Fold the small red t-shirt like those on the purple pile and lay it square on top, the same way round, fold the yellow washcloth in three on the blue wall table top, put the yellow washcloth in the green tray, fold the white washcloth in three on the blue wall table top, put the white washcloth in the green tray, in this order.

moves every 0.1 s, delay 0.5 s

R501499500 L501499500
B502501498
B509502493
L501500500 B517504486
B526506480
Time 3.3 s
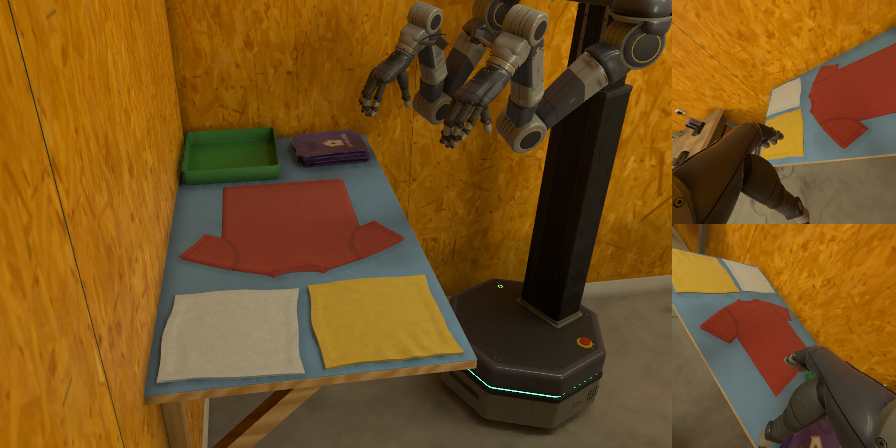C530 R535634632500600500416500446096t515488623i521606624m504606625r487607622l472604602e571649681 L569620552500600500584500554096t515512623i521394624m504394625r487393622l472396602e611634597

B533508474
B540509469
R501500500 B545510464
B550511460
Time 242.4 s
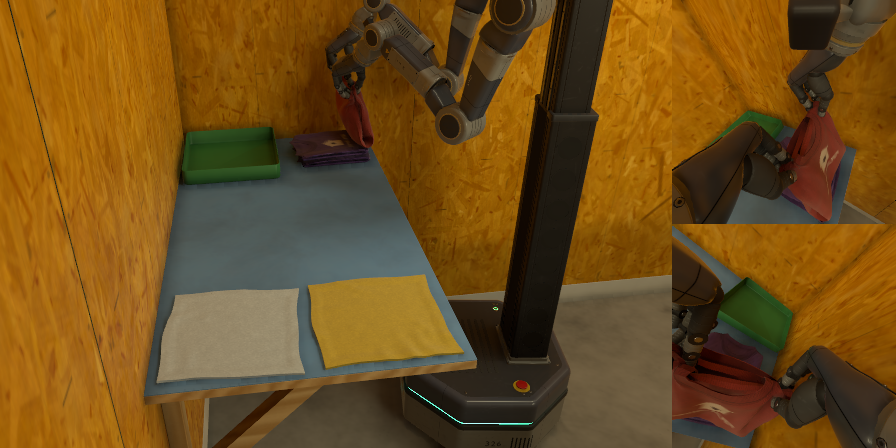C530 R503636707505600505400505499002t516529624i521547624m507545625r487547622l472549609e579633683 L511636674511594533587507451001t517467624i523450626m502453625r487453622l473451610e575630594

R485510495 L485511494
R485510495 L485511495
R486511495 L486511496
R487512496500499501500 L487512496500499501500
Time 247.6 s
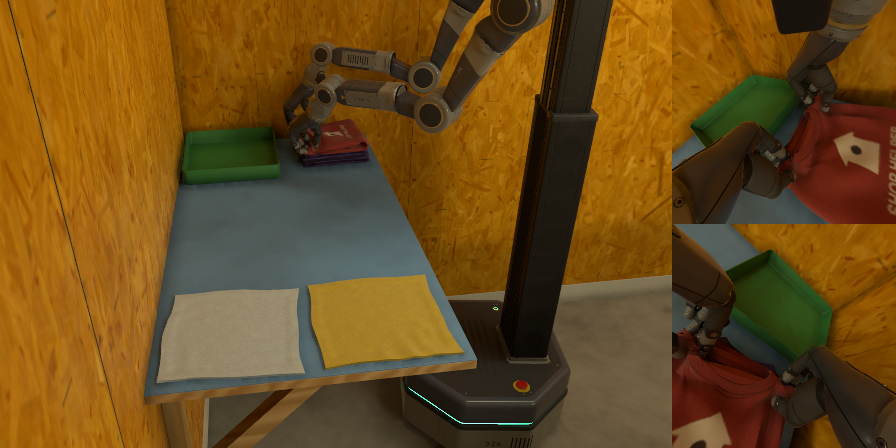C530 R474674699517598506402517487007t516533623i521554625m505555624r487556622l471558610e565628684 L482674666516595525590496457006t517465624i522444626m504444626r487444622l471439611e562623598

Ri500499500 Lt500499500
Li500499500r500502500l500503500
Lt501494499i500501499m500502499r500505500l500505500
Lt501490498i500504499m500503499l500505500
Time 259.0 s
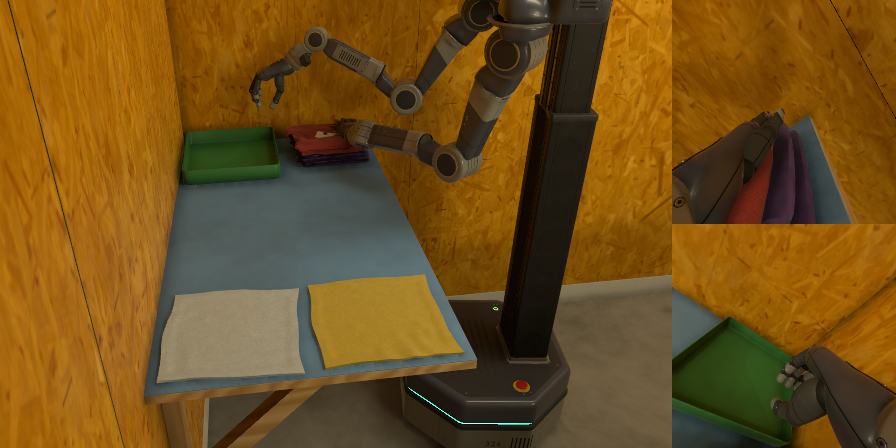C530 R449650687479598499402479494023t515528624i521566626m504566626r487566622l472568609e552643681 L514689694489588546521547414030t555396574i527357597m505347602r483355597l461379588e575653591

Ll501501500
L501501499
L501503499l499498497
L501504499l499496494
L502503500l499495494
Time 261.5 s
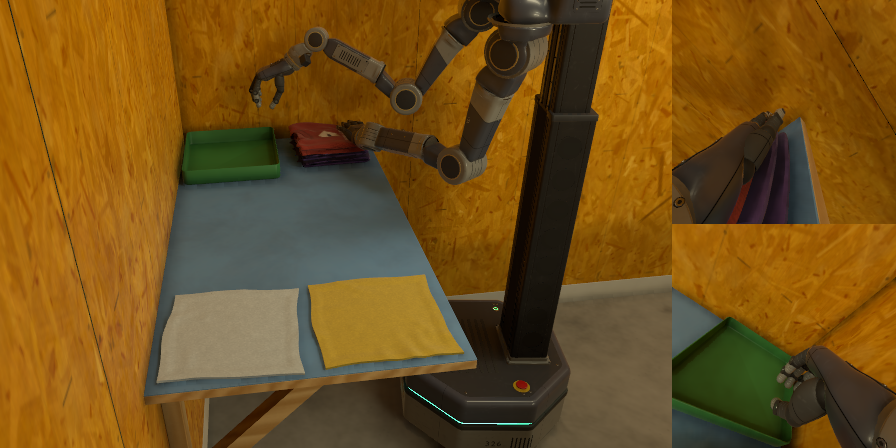C530 R449650687479598499402479494023t515528624i521566626m504566626r487566622l472568609e552643681 L519691695489588546520547414030t556396574i527357597m504346602r482355597l460377585e577654590

L498480488
L497481483
L497483479
L496486477
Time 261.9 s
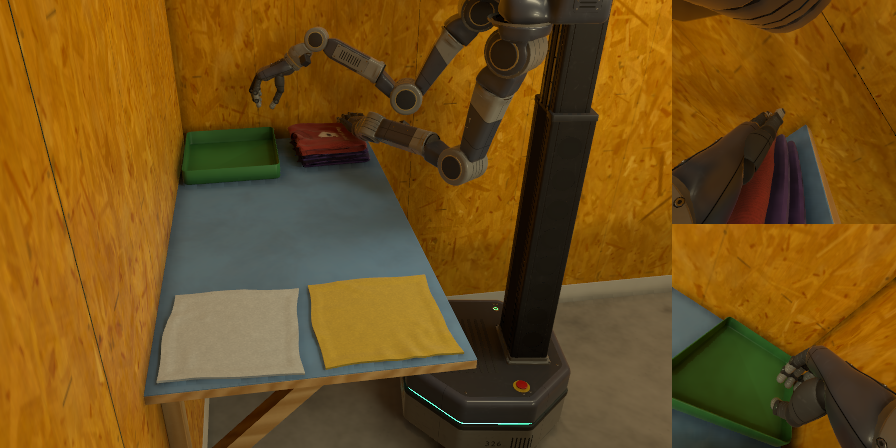C530 R449650687479598499402479494023t515528624i521566626m504566626r487566622l472568609e552643681 L518681693489588546520547414030t556396574i527357597m504347602r482355598l460377585e577654589

L496489478
L496492480
L498495486
hold
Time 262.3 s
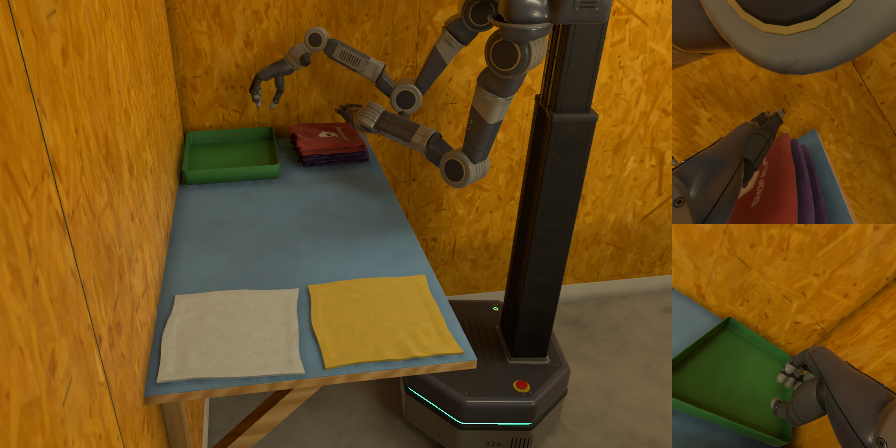C530 R449650687479598499402479494023t515528624i521566626m504566626r487566622l472568609e552643681 L517674686488588546520547414030t556396574i527357597m504347602r482355598l460377585e579655587

hold
hold
hold
hold
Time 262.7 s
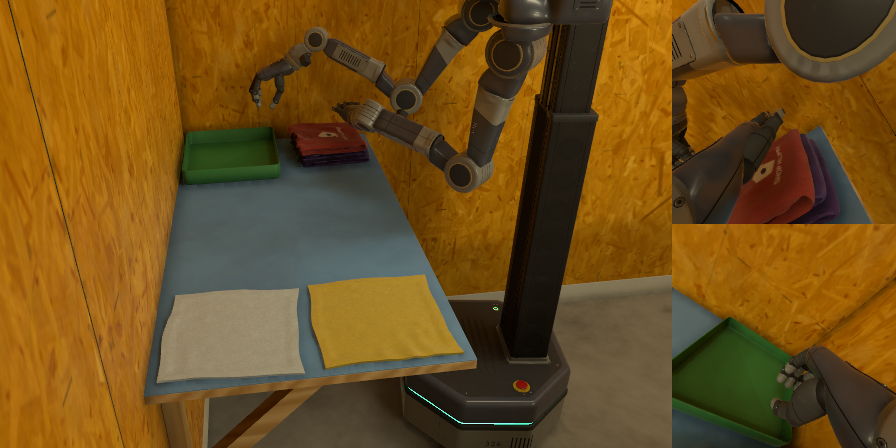C530 R449650687479598499402479494023t515528624i521566626m504566626r487566622l472568609e552643681 L515671679489588546520548414030t556396574i527357597m504347602r482355598l460377585e581656584

L501500500
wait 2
L495499502500499500500
L489500504500498500500
L486501504500498500500
L484501504500497500500
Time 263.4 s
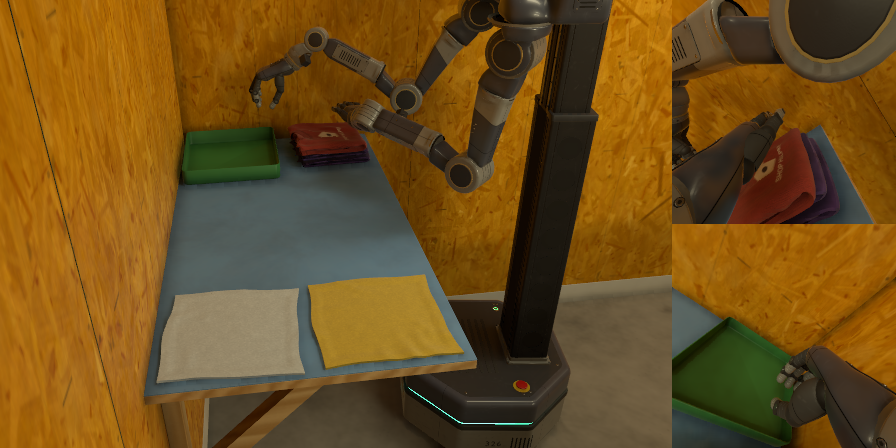C530 R449650687479598499402479494023t515528624i521566626m504566626r487566622l472568609e552643681 L515671679489588546520547414030t556396574i527357597m504347602r482355598l460377585e581656584

L482501505500496500500
L481502505501496500500
L480504505500497501500
L478505504500496501500
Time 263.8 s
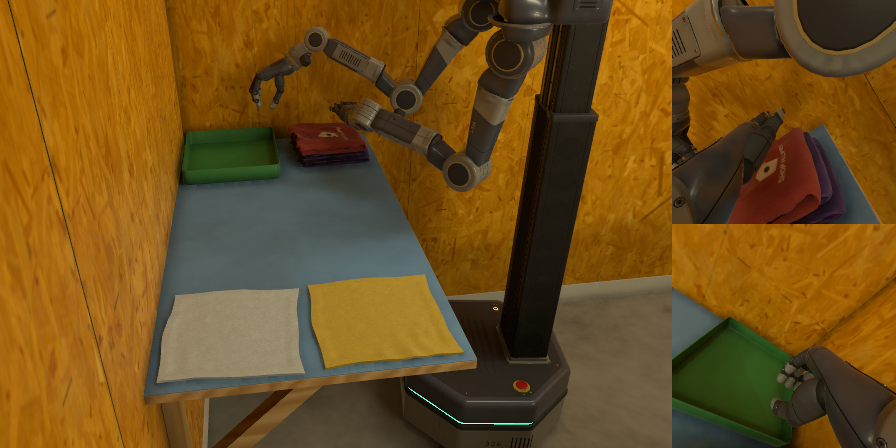C530 R449650687479598499402479494023t515528624i521566626m504566626r487566622l472568609e552643681 L512671680488588546522547415030t556396574i527357597m504347602r482355598l460377585e578655586

L478505504500495500500
L478506503500495500500
L477507502501495501500
L475509500501495501500
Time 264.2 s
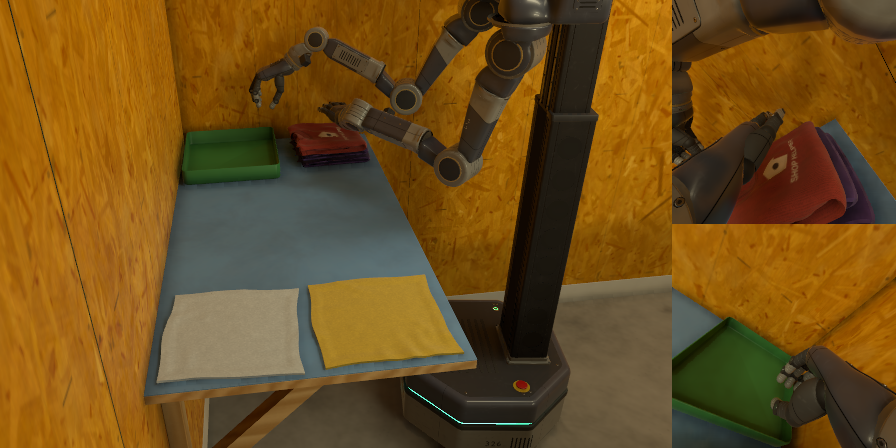C530 R449650687479598499402479494023t515528624i521566626m504566626r487566622l472568609e552643681 L502673683486588545527547416030t556396574i527357597m504347602r482355598l460377585e572653589

L477512500500495500500
L482513500500495500500
L490515500500496501500
L497516501
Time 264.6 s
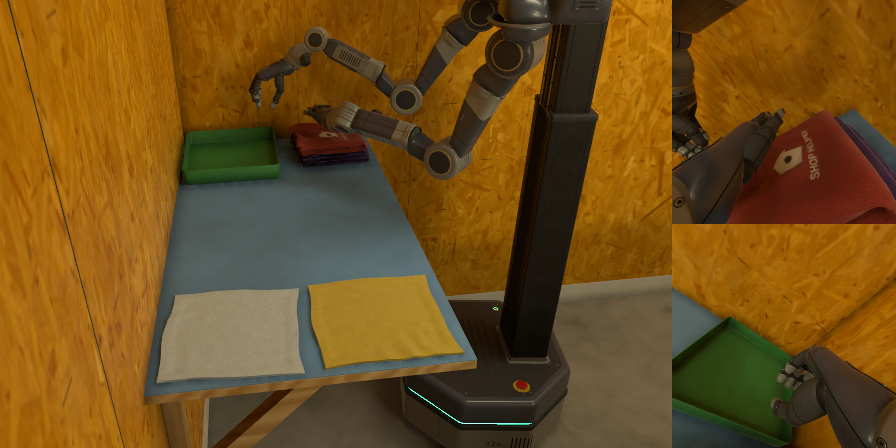C530 R449650687479598499402479494023t515528624i521566626m504566626r487566622l472568609e552643681 L491676685482588544533548418030t556396574i527357597m504347602r482355598l460377585e567650593

L500517501500499500500
L502517500
L505515500
L506511500
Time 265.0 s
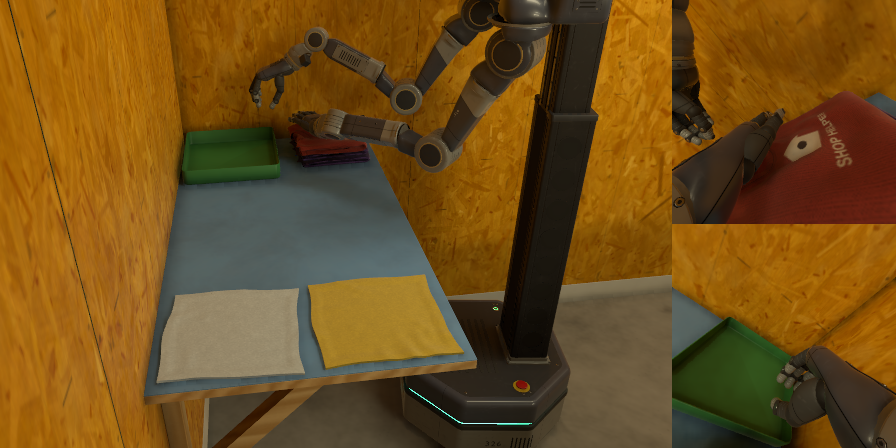C530 R449650687479598499402479494023t515528624i521566626m504566626r487566622l472568609e552643681 L483681685480588543538547421030t556396574i527357597m504347602r482355598l460377585e563647595

L505506500t499500500
hold
hold
Lt501500500
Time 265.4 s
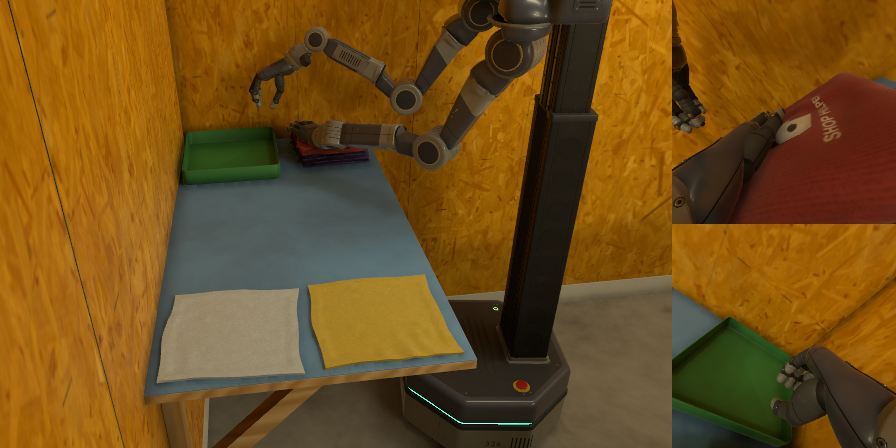C530 R449650687479598499402479494023t515528624i521566626m504566626r487566622l472568609e552643681 L482689685479588543539547421030t556396574i527357597m504347602r482355598l460377585e563646597

hold
L502496499t501500500
L502487499t501500500
L502478498
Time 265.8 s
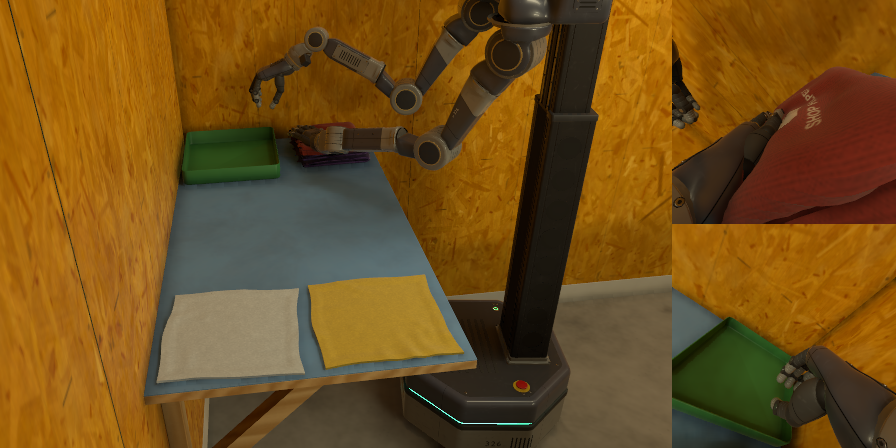C530 R449650687479598499402479494023t515528624i521566626m504566626r487566622l472568609e552643681 L483691686479588543539547421030t554396574i527356596m505346602r482355598l460377585e563647597

L502474496500499500500t501500500
L503473494499497500500t499500500
L505473491499494499500
L507473488499492499500t497499500
L509473483498491499500t500500501
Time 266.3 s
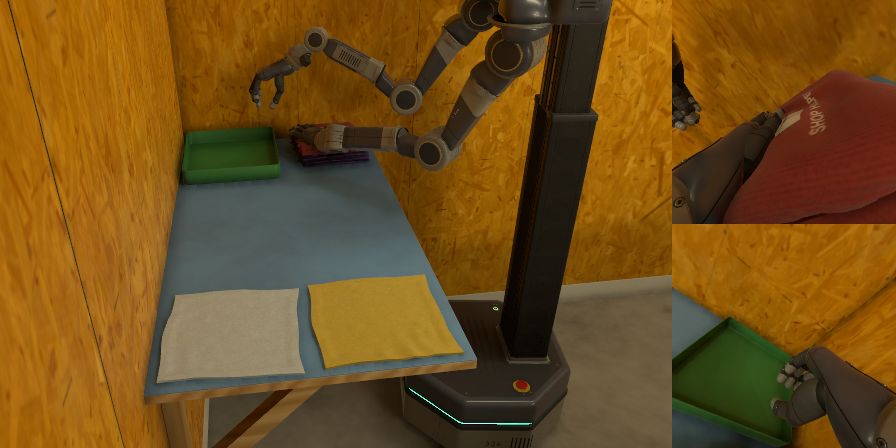C530 R449650687479598499402479494023t515528624i521566626m504566626r487566622l472568609e552643681 L484686686479588542539547421030t556396574i527357597m505347602r482355598l460377585e564647596

L511473479498491498500t500500501
L512475474498491498500t502501500
L513478470498491498500
L515481467498491498500t500500499
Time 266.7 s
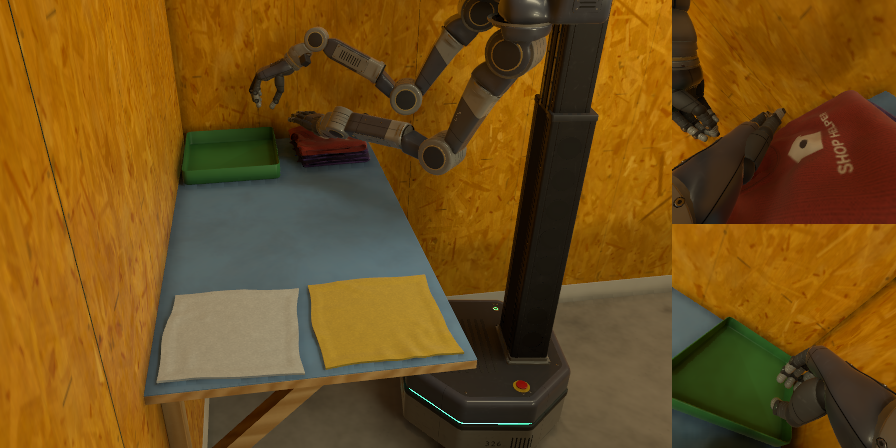C530 R449650687479598499402479494023t515528624i521566626m504566626r487566622l472568609e552643681 L485675682477589539546546424030t556396574i527357597m505347602r482355598l460377585e568650593

L516484466497492499500
L515487466497493499500
L514490467498493498500
L513493470499494498500
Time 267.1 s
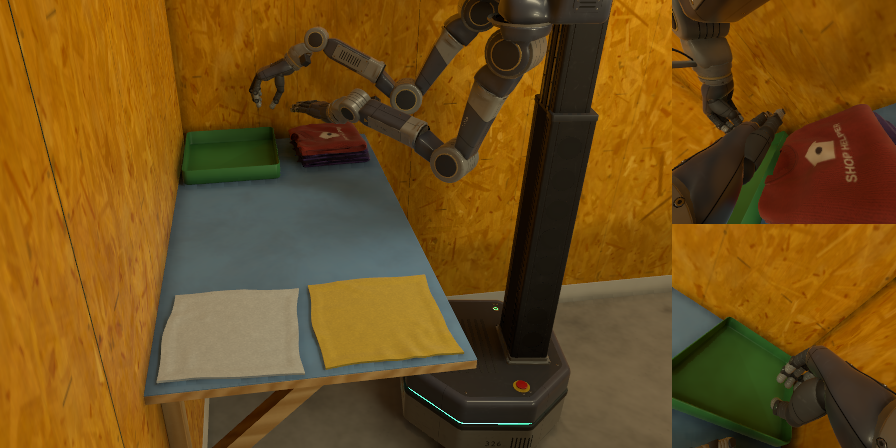C530 R449650687479598499402479494023t515528624i521566626m504566626r487566622l472568609e552643681 L489665672474590534556543429030t556396575i527357597m505347602r482355598l460377585e576654589

L510496478499496499500
L506498490
hold
L501500500
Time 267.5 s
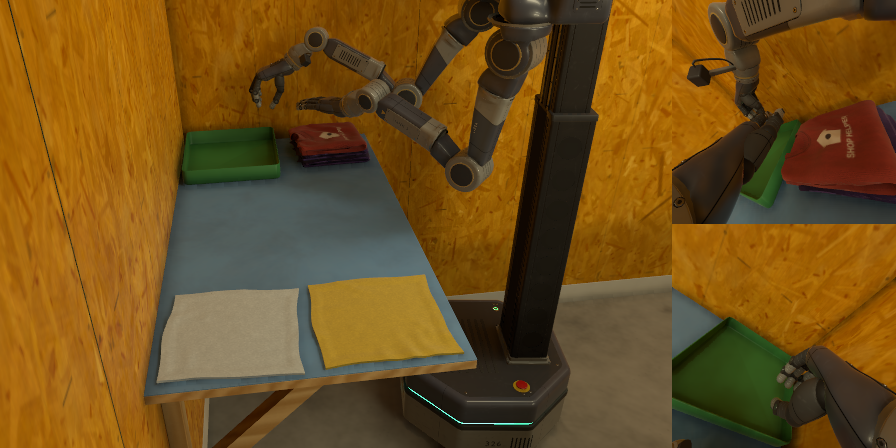C530 R449650687479598499402479494023t515528624i521566626m504566626r487566622l472568609e552643681 L497658655472592527567539437030t556396574i527357597m505347602r482355598l460377585e584656584

hold
Lt502501501i500501502
Lt517516510i498508509m500505505r500501501
Lt522544528i497520518m500517514r502510509l502502503
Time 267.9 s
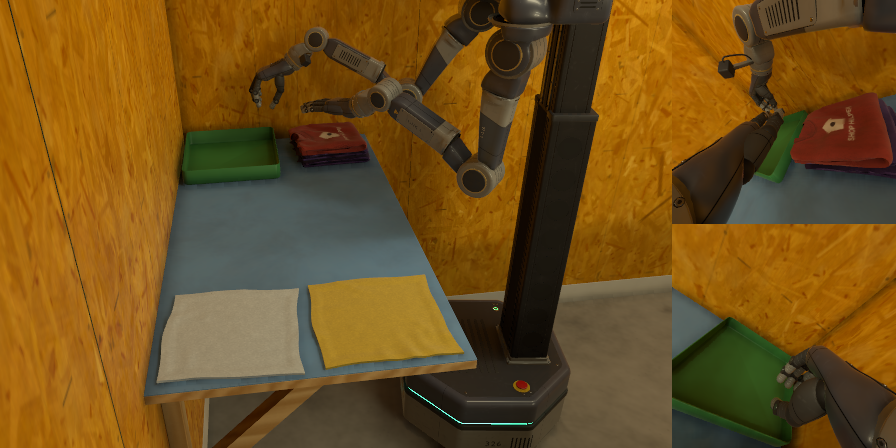C530 R449650687479598499402479494023t515528624i521566626m504566626r487566622l472568609e552643681 L499657649471592525569538439030t556396574i527357597m505347602r482355598l460377585e587657581

Lt502572543i496527521m499532520r503516514l504505506
Lt460588541i496525516m499534515r504531520l508511511
Lt441573521m500527508r503525514l509513512
Lt454541505i499510505m500515503r502519508
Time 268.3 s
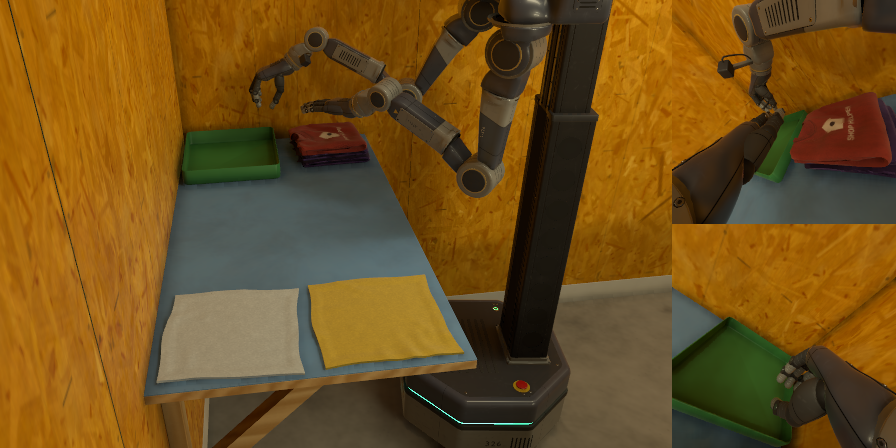C530 R449650687479598499402479494023t515528624i521566626m504566626r487566622l472568609e552643681 L499657649472592525569538439035t567405580i526362603m505350606r482356599l460377585e587657581

Lt479519497l503504504
Lt493507498l501504503
R506499497t500496500i500504500m500504500r500504500l501504500 L502500497500499499500t497492500i500508501m500508500r500508500l502509505
R515498493499499499500 L506500492500498498500t498488501i500512501m500512500r500512500l502511506
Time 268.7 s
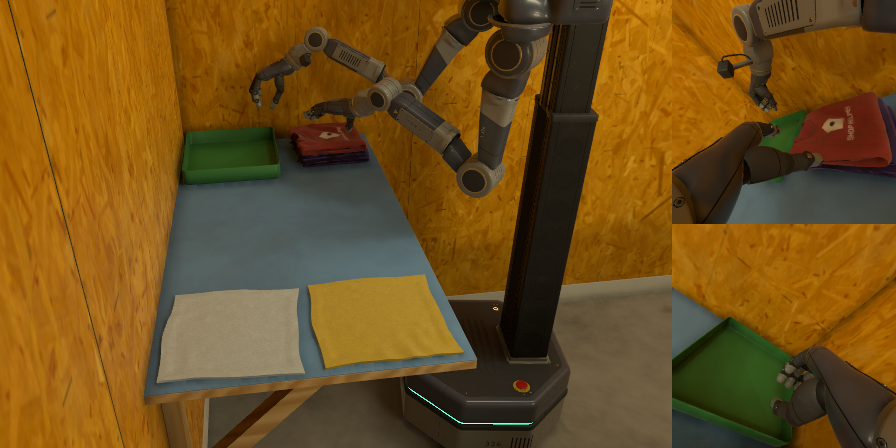C530 R449650687479598499402479494023t515528624i521566626m504566626r487566622l472568609e552643681 L499657650472593525569538439091t538494626i521389622m504387624r486385619l468388596e587657581

R524497489499499498500 L509499487499496497500t499487500m500512500r500512500l501510505
R530497487499499498500 L511499483499495497500t499489500i500506499m500512500r500512500l500511503
R533498485499498497500 L513500482499494496500t499489500i500507499m500512500r500512500l500511502
R536498484499497497500 L514500480499493495500t500488500i500510500m500512500r500512500l500512501
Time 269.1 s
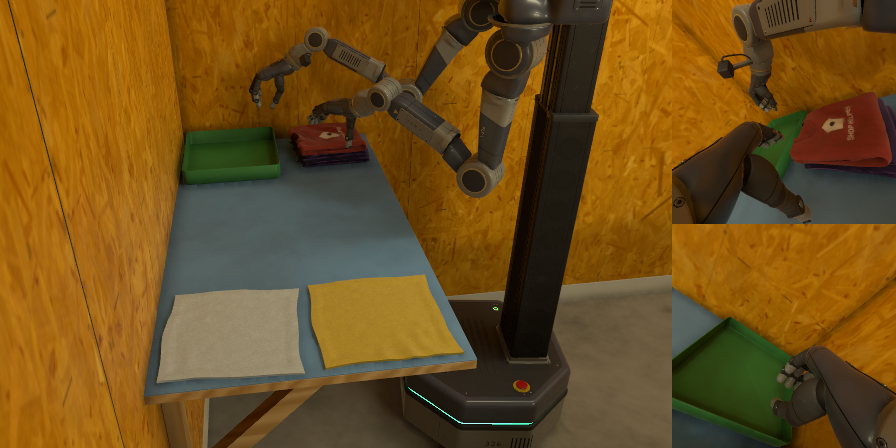C530 R450650687479598499402479494024t515527624i521567626m504567626r487567622l472569609e553643681 L499657649472593525570537439096t516509624i521398625m504395625r487395622l471397603e587657581

R538499483499497497500 L515500479499493495500t500490500i500510500m500512500r500512500l500513500
R541500482499498496500 L515501477499493495500t500490500i500511500m500512500r500512500l500511500
R543500481498498496500 L515501476499493495500t500491500i500511500m500511500r500510500l500504500
R544501480498498496500 L516500476499492494500t500498500i500505500m500505500r500505500l500503500
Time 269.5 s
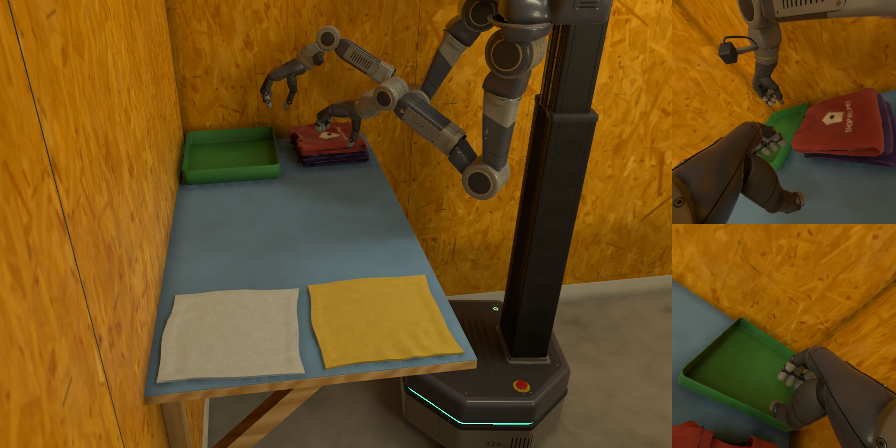C530 R462649681482598497402482492030t515524624i521570626m504570626r487570622l473571609e559648680 L504657642475594522576533444066t515492625i521410626m504412625r487412621l473414609e591658578

R545503480 L517500476499492494500t500497500i500506500m500503500r500503500
R545505481499499497500 L517501475499492494500t500498499i500503499
R545506482498498496500 L517501475499492494500t501492498i500506499m500503499
R544507482498498496500 L516500476498492494500t500498500i500502500m500501500
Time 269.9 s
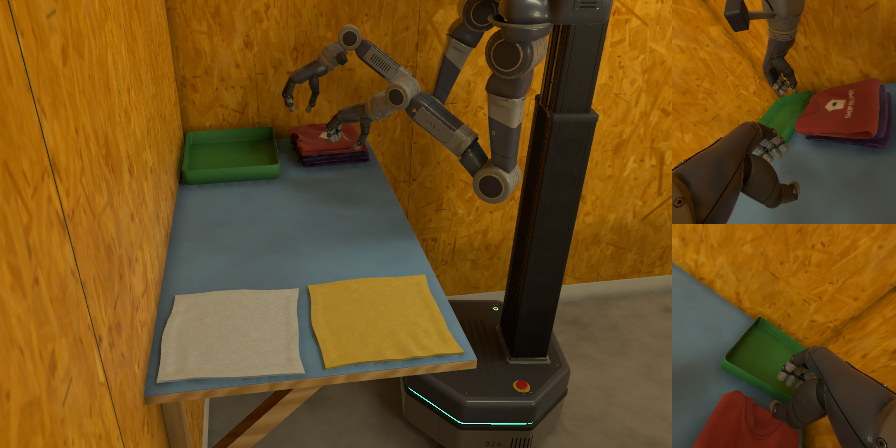C530 R480649674487599494402486489030t515524624i521570626m504570626r487570622l473571609e570653678 L510658632480596518584526453038t515479625i521425626m504428625r487427622l472427609e597658574

R542509482499499497500 L515500477498493494500t500495500i500503500m500501500
R540510483499499497500 L515501478499493495500t500502501i500499500m500499500
R537509485499499497500 L514501480499493495500m500499500
R534509486499499497500 L513500481499494495500
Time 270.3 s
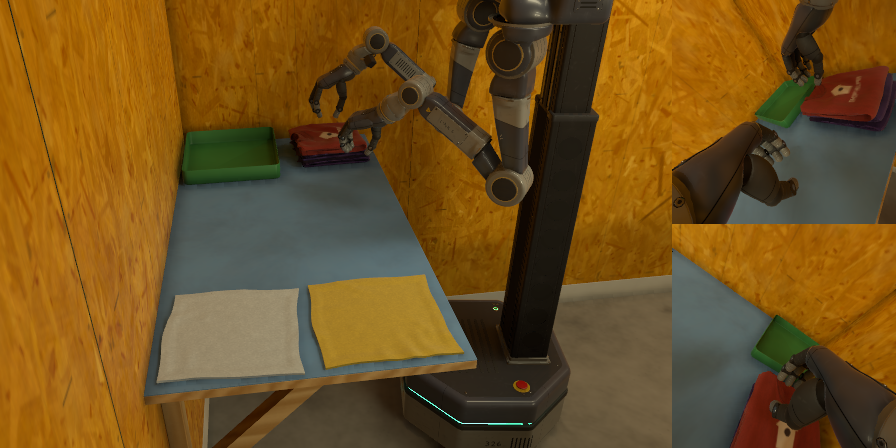C530 R500651665491599492401490487030t515524624i521570626m504570626r487570622l473571609e585657678 L518658621487598515591518464029t515475624i521431625m504431625r487430622l472428609e603657570

R531509488499499498500 L511500483499495496500
R527508490499499498500 L510501486499496497500t500501500
R520506492499499498500 L508500490499497497500
L504500495
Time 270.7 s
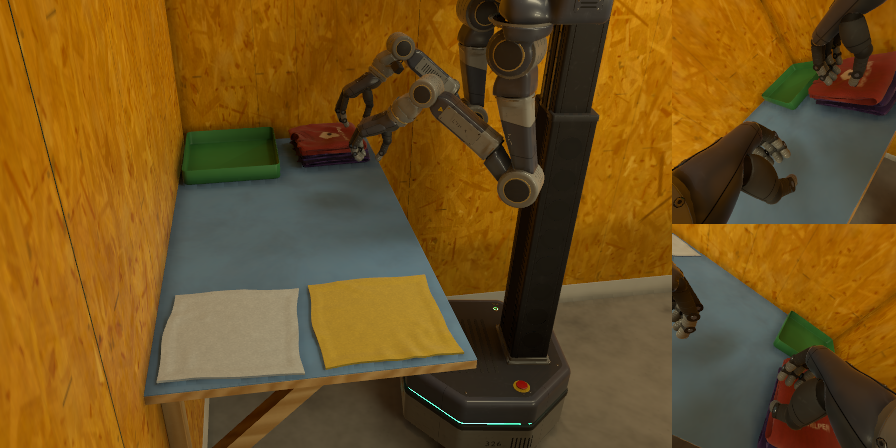C530 R520655657495599490401494486030t515524624i521570626m504570626r487570622l473571609e601658680 L525658610494599512596509475029t515474624i521431625m504431625r487430622l472428609e608657568

R502501499
L500500500
hold
hold
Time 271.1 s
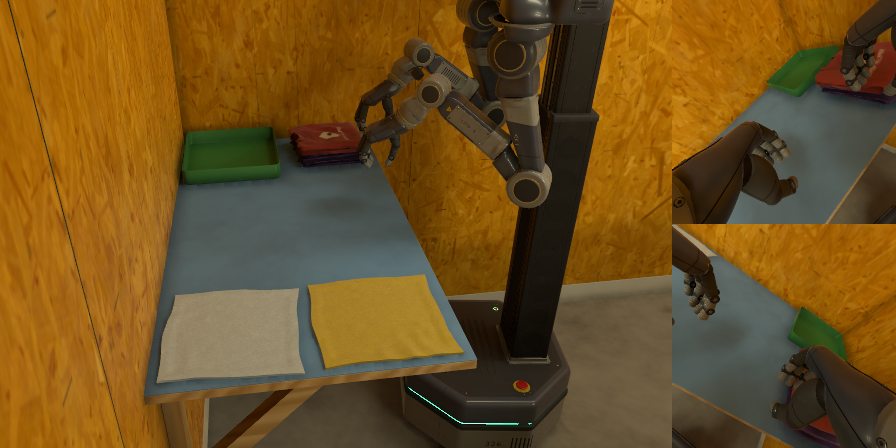C530 R529658653498599489401496485030t515524624i521570626m504570626r487570622l473571609e614656684 L529659605498599511598504480030t515475624i521431625m504431625r487430622l472428609e611656567

hold
R501500501
hold
hold
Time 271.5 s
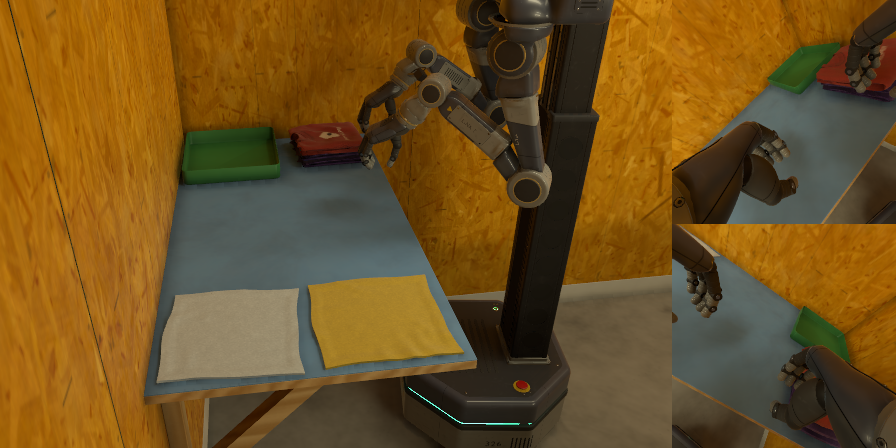C530 R530659653498599489401497485030t515524624i521570626m504570626r487570622l473571609e614656684 L529659604498599511598504480030t515476624i521431625m504431625r487430622l472428609e611656567

hold
B500501500
B500507501
B499515503
B499524505
B499531506
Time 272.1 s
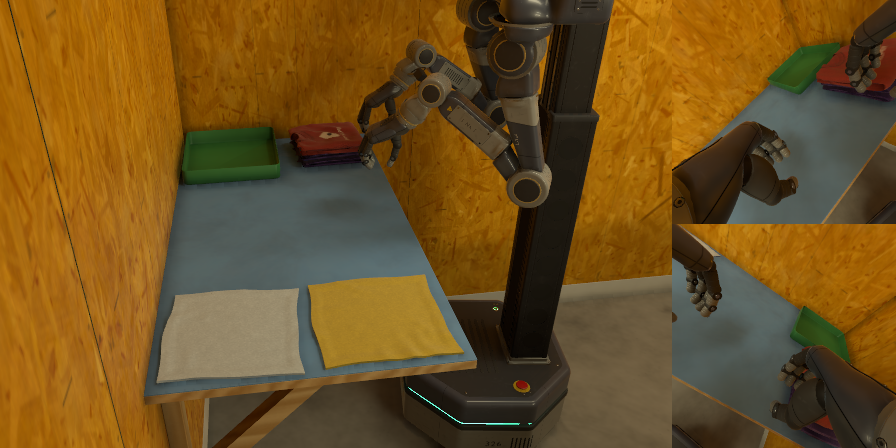C530 R530659653498599489401497485030t515524624i521570626m504570626r487570622l473571609e614656684 L529659604498599511598504480030t515476624i521431625m504431625r487430622l472428609e611656567

B498539507
B498545508
B498551509
B497556510
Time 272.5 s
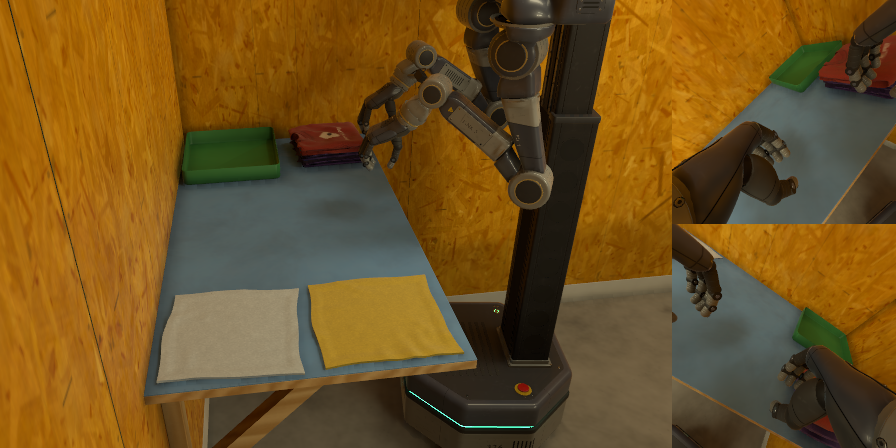C530 R530659647499599489401497484030t515524624i521570626m504570626r487570622l473571609e614656678 L529659598498599510598504481030t515476624i521431625m504431625r487430622l472428609e612656561

B497561511
B497564512
B497566513
B496567513
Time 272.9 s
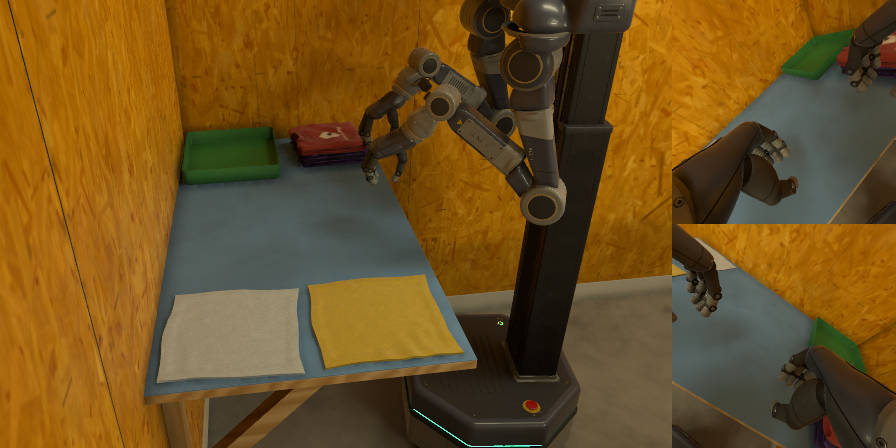C530 R530659621499599489402497481030t515524624i521570626m504570626r487570622l473571609e613656658 L531659573498599511599504484030t515476624i521431625m504431625r487430622l472428609e614656541

B496567512
B497567512
B497565512
B497562512
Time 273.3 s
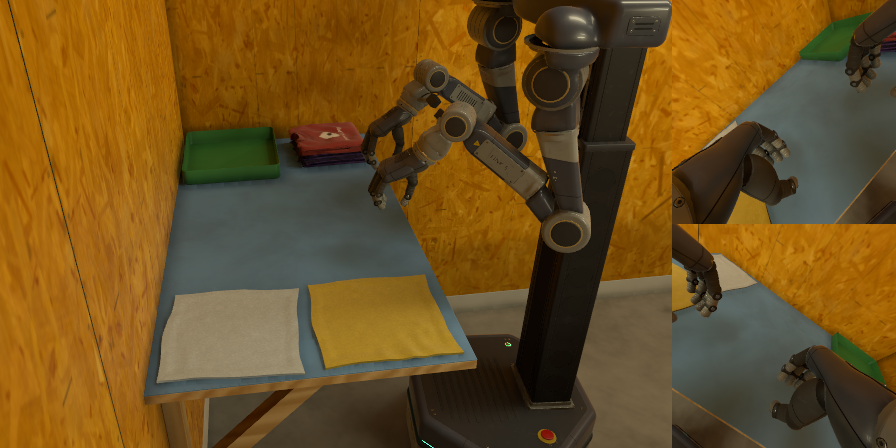C530 R531659593499599489403497478030t515524624i521570626m504570626r487570622l473571609e613656630 L534659544498599511599504487030t515476624i521431625m504431625r487430622l472428609e618656512

R501500501 B497559511
B497554510
B498548509
B498542508
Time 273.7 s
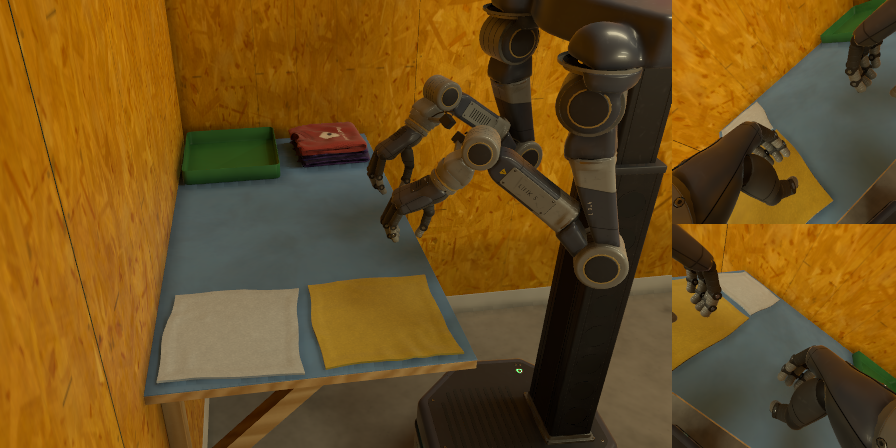C530 R534659556500599489404497474030t515524624i521570626m504570626r487570622l473571609e615656600 L539659507497599511600504492030t515476624i521431625m504431625r487430622l472428609e624656483

B498535506
B499527505
B500520504
B500512502
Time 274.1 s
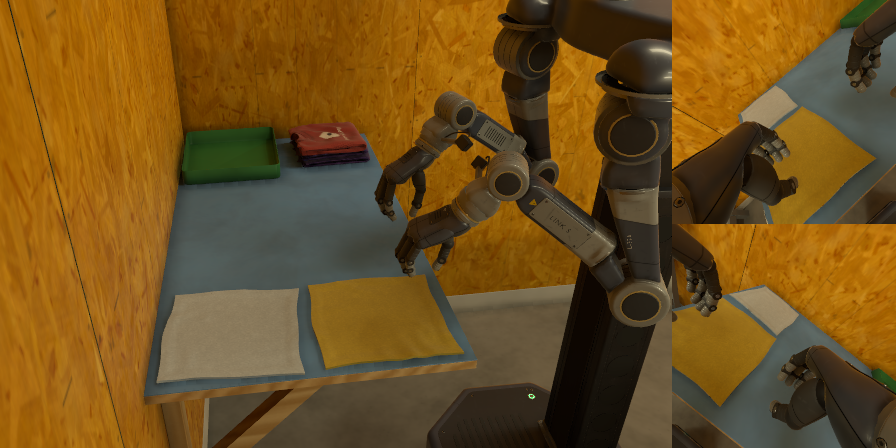C530 R538659530500599489404497471030t515524624i521570626m504570626r487570622l473571609e617656575 L544659481497599511600504495030t515476624i521431625m504431625r487430622l472428609e630656459

hold
hold
R504505501 L504504501 B500500500
R507510498 L507510499
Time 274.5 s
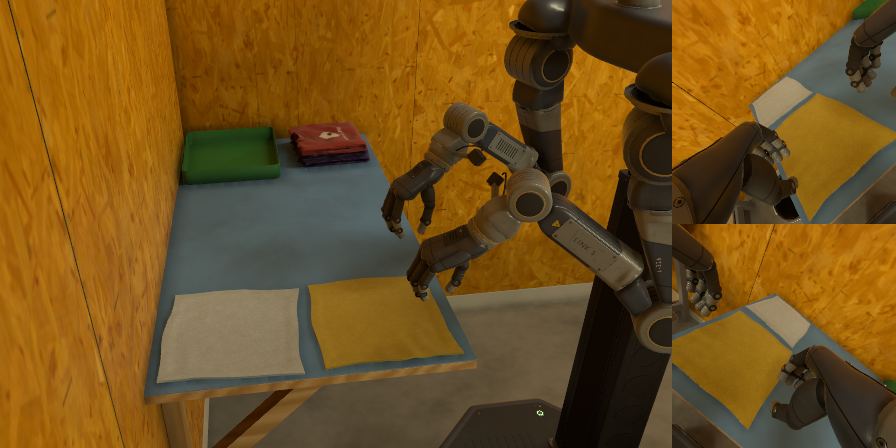C530 R539659518500599489405497469030t515524624i521570626m504570626r487570622l473571609e618656563 L546659470497599511600504496030t515476624i521431625m504431625r487430622l472428609e633656446

R509514495 L509514496
R509516495 L510516496500499500500
R509518496 L510518498500499499500
R509520497500499499500 L509520499
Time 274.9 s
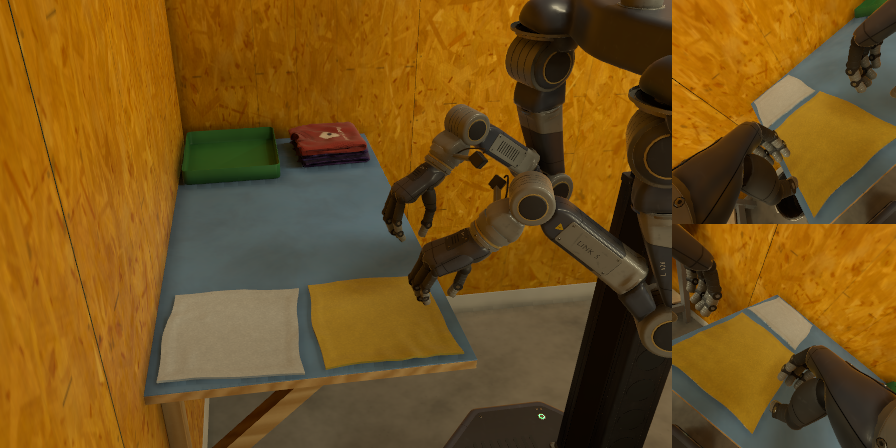C530 R540661518500599489405497469030t515524624i521570626m504570626r487570622l473571609e619655562 L547660469497599510600504496030t515476624i521431625m504431625r487430622l472428609e634656445

R507522498 L508521499
R506522498 L507522499
R505521499 L505522499
R503521500 L504521500500499499500
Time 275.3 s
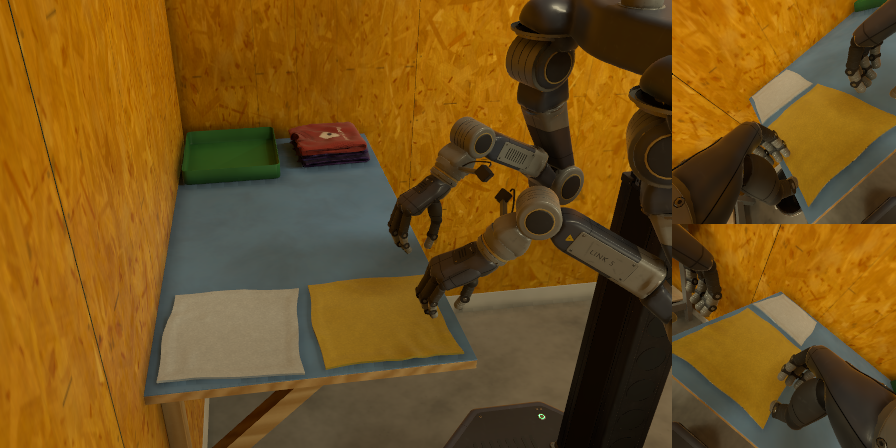C530 R543667516500599489405497469030t515524624i521570626m504570626r487570622l473571609e627653566 L550667468498599510600503497030t515476624i521431625m504431625r487430622l472428609e644652441

R502520501500500500500 L502520500
R501519501 L501519500
R501516500 L502516500
R501513500 L501513500
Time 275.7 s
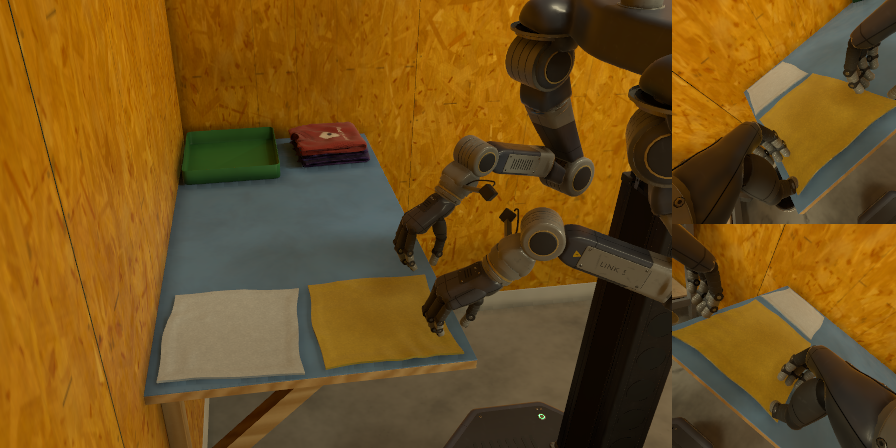C530 R546677515501599489405498468030t515524624i521570626m504570626r487570622l473571609e633650569 L553677467498599510600503497030t515476624i521431625m504431625r487430622l472428609e652648438

R501507500 L501507500
L501503500
hold
Lm500499501
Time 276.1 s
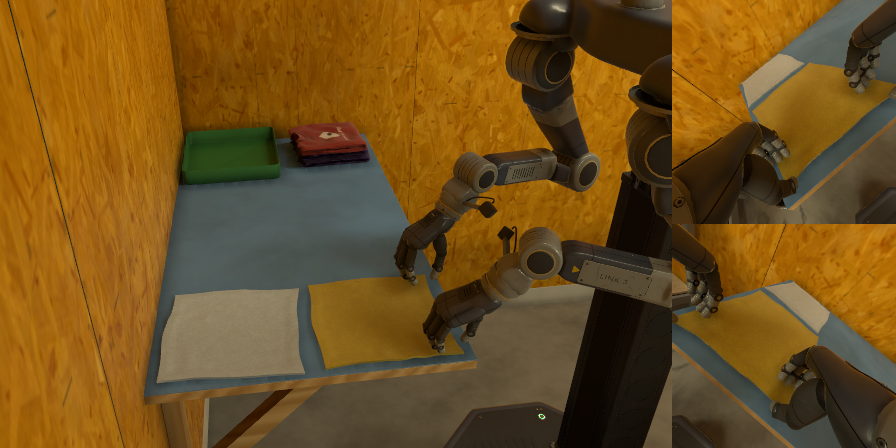C530 R547686515502599489405498468030t515524624i521570626m504570626r487570622l473571609e635648570 L554686467499599510600501498030t515476624i521431625m504431625r487430622l472428609e654647437

Rt500505500i500495500m500496500r500496500l500496500 Lt500496500i500503500m500502501r500504500l500504500
Ri500494500r500495500l500495500 Lt500495500m500503501r500505500l500505500
Rt500505500i500494500m500496500r500495500l500495500 Lt500495500i500504500m500503501r500505500l500505500
Rt500504500i500494500m500496501r500495500l500496500 Lt500496500i500504500m500504501r500505500l500505500
Rt500504500i500493500r500495500l500496500 Lt500496500i500504500m500504501r500505500l500505500
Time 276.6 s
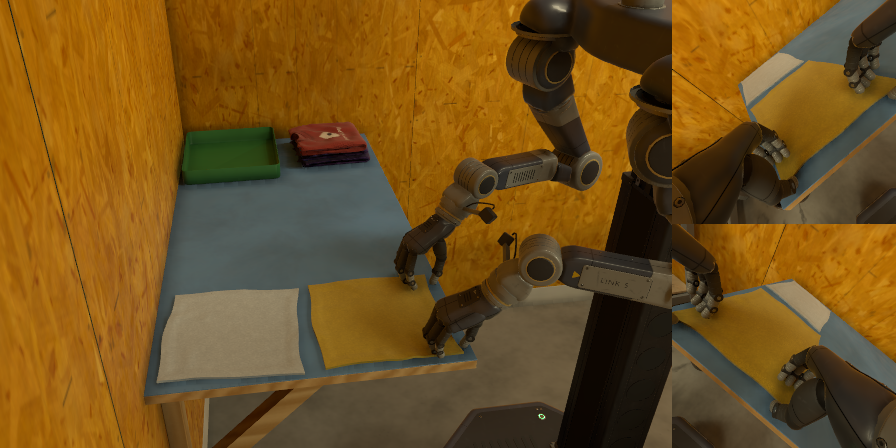C530 R546686515500599489405497468030t515524624i521570626m504569625r487570621l473571609e636648571 L554686468498599510600502498029t515476624i521431625m504431624r487430622l472428609e655646437

Rt500504500i500493499m500496500r500495500l500496500 Lt500496500i500504500m500504500r500505500l500505500
Rt500504500i500492499m500496500r500495500l500496500 Lt500496500i500504500m500504500r500505500l500505500
Rt500504500i500493499m500496500r500495500l500496500 Lt500496500i500504500m500504500r500505500l500505500
Rt499504500i499494500m500497501r500495500l500496500 Lt500496500i500505500r500505500l501505500
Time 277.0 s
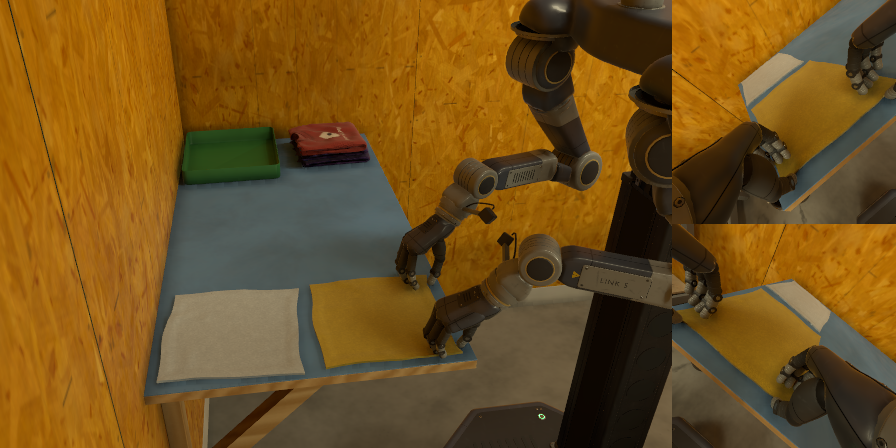C530 R546686515500599489405497468019t515530624i521563626m504565625r487564622l473566609e636648571 L553686468498599510600503498020t515470624i521435625m504435625r487437622l472435609e655646437

Rt499504500i499494500m500497501r500495500l500496500 Lt500495500i500505500m500503501r500505500l501505500
Rt500505500i500493499m500497501r500495500l500496500 Lt500495500i500505500m500503501r500505500l500505500
Rt500506500i500493498m500496501r500495500l500496500 Lt500495500i500506500m500503501r500505500l500505500
Rt500508499i500496499m500496500r500494500l500495500 Lt500494500i500507500m500504501r500505500l500505500
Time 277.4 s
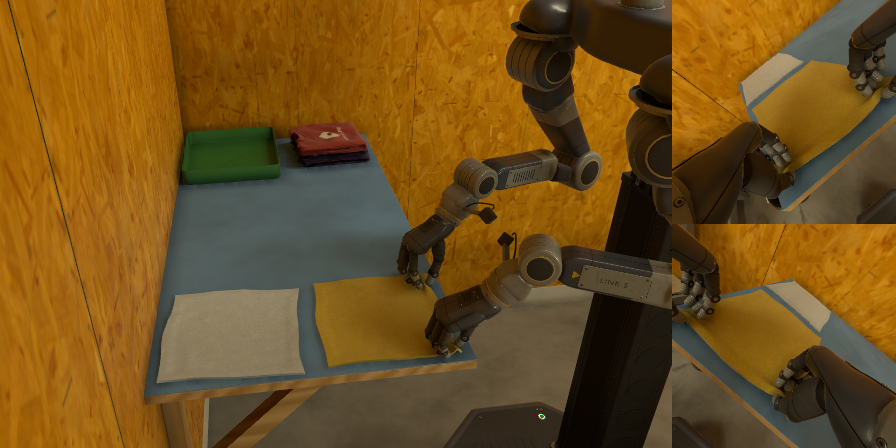C530 R546686515501599489405497468008t516535624i522555626m504559624r487558622l473560609e636648571 L553686468498599510600503498011t515465624i521440625m504440624r487443622l472441609e655646437

Rt500503499m500495500l500495500 Lt500492499i500508498m500504500
Rm500495500l500495500 Lt500494498i500505498m500500499r500501500l500501500
Rt500510497i499493498m500499499 Lt501482493i499512496m500504498r500501500
Rt502523492i498487495m500497498 Lt502471487i498518493m500507497
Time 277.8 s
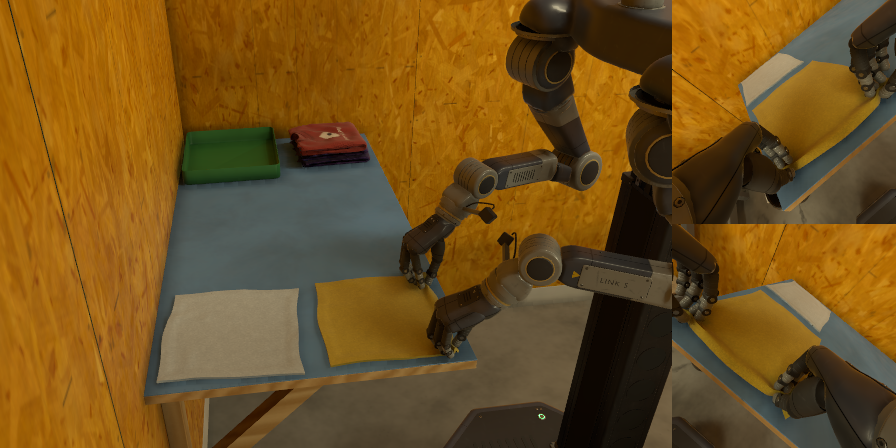C530 R546686515501599489405497468002t515536626i522552626m504555625r487551622l472554609e636648571 L553686468498599510600503498004t515462625i521444627m504443625r487450622l472448609e655646437

Rt504534485i497481492m500494496 Lt504463481i497523490m500510496
Rt504537482i497479490m500492496 Lt503465482i496522490
hold
Rt504536482
